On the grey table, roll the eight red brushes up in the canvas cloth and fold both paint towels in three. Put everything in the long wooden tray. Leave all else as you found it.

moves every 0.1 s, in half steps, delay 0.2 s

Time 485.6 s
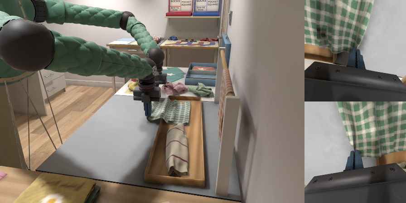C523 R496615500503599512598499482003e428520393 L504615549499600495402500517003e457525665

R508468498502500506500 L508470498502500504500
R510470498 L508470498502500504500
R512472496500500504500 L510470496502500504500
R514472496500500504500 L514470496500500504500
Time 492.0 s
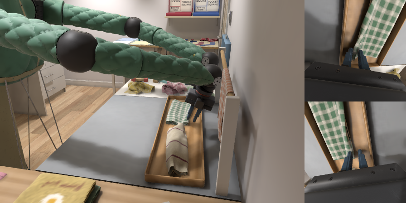C523 R542618490474595518594529482018e446529424 L551618539470595501406470518019e471531617

R498464500498500492500e506486506 L496464500498500492500e502486494
R490454502498500488500e502482494 L492454504498498488500
R482448504498500486505 L484448504498500486504
R472444504496500484500 L472446508496500484500
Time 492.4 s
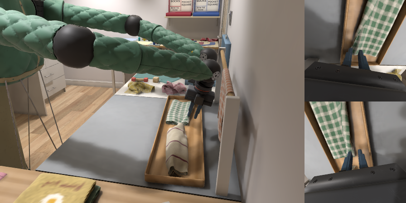C523 R542611490481597517596522481018e445523419 L551611539477597500404478518019e471526623

R470444508496500484500 L466442506496500484506
R472454508498500486500 L470452508496500486500
R478466506498500490500 L478466504496500490500
R486482502 L488484504
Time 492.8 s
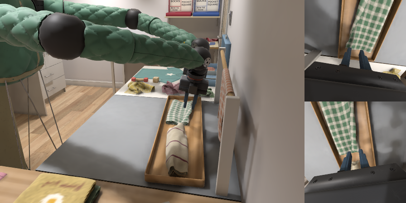C523 R537601491491599514598512481023e440515410 L546601540487599498402488519025e469519636

hold
R500498500500500500500
L498496500
hold
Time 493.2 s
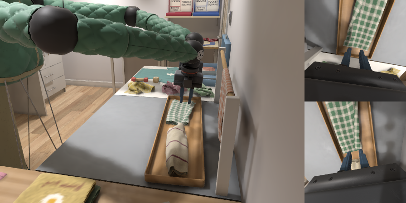C523 R535599491494599514598509481023e439514408 L544599540490599497402491519025e469518638

R496494500 L496494502
R496494500 L496494502
R496494500 L496494502
R496494500
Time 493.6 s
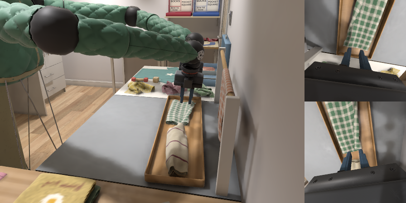C523 R535598491494599514598508481023e439514408 L544598540490599497402491519025e469518639

hold
hold
hold
R494488492500500498500 L494496496500500498497
R488478482498500496500 L492498490500502496491
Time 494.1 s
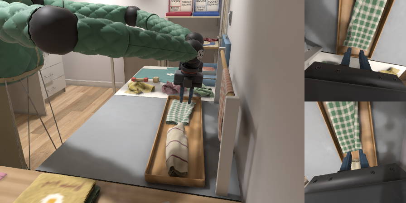C523 R535598491494599514598508481023e439514408 L544598541490599497402491519025e468518639

R478462466496502492500 L486498482500502496500
R472452454496502488500 L484498474500502494495
R468442440496504486500 L480498468500504492500
R468436436496504486500e462468450 L480500464500504492500e504512474
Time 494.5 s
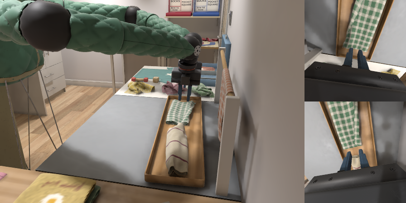C523 R531592485500599512598503480023e434509400 L542598537493600497402494520010e469517638

R472434432496502486500 L482500460500504492500e508512464
R476438434496500488503 L484502460500504492500e508514462
R480442434496500488500 L486502460500504494500e508512460
R484444434496500488500 L488504460500504494503e508512458
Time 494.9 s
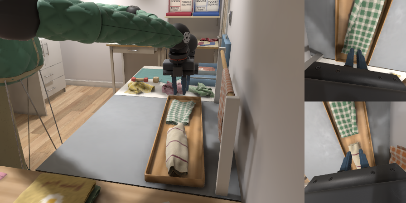C523 R526579471510599509597492479023e423501387 L539599529499600497403500523010e470518635

R490442430496500488500 L488506454500506494500e510512450
R494440428496500488500 L486506450500506494500
R496440426496500486500 L486508448502504494496
R498440424498500486504 L486508448502504494500
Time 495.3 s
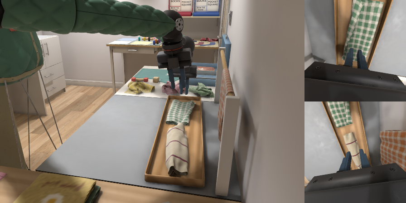C523 R524568456519598506596483479026e412496377 L536601519503600497404504526013e471518628

R500442424498500488500 L486510450500504494500
R502448426496500488500 L488512454500504494500
R506450430496500488500e476492484 L488512460
R510458434498500490500e482496488 L490514466500502496500
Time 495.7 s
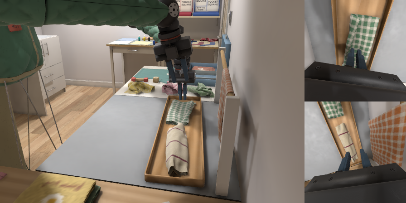C523 R524557440528596505594473479030e401494369 L534603508507600498405507529008e472519620

R522462432498502490500e490496494 L492516474500502496500
R534466430498500490500 L492522476
R548468428496500490500 L494524480500502498500
R558470426496500492500 L496526480
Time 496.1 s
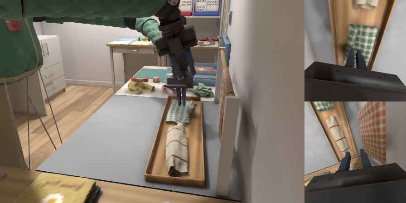C523 R529549425535594503592466480030e396492366 L533608502509600498405509530008e473521614

R564472430498500492500 L496528484498502498500
R562476438498500492500 L496526486
R548480454 L496520492
R532484472498502494500 L496510494500500498500
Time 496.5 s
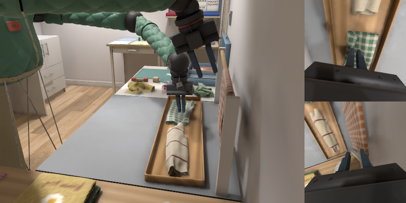C523 R542545410540592502590461480030e399493368 L532614498510600498406510531008e473525610

R514488486
R502494496
L498496502
hold
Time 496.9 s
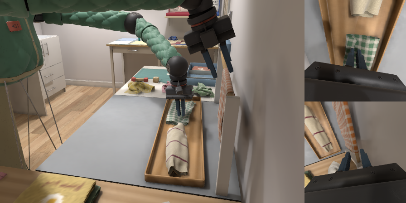C523 R546543405542591501589459480030e400493369 L532616497510599498406511532008e473526609

hold
hold
R498496504 L500498502
R500498506 L502498502
hold
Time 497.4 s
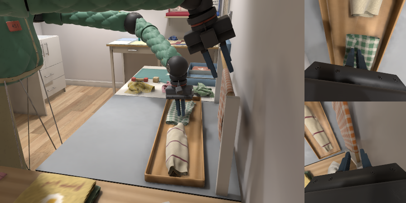C523 R547543406542591501589459480030e400493369 L532616497510599498406511531008e473526609

hold
hold
L498500502
L498502502
L500508502
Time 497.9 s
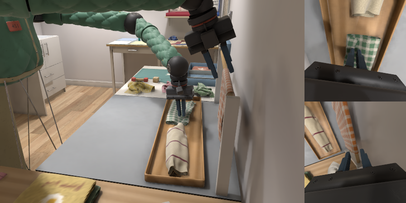C523 R547544406542591501589459480030e401493369 L532616497510599498406511531008e473526609

L500510502
L500512502
L500512502
L500510502
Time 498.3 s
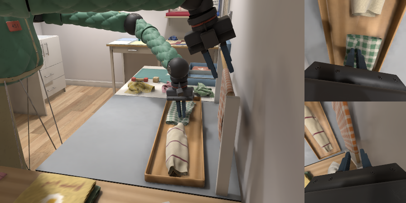C523 R547544406542591501589459480030e401493369 L533618497510599498406511531008e472527608

L498506502
L498500502500500500497
L498498502
hold
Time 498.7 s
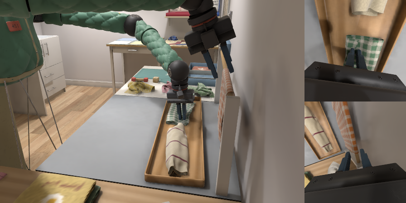C523 R547544406542591501589459480030e401493369 L533621497510599498406511531008e472529608

L498498502500500500508
hold
hold
hold
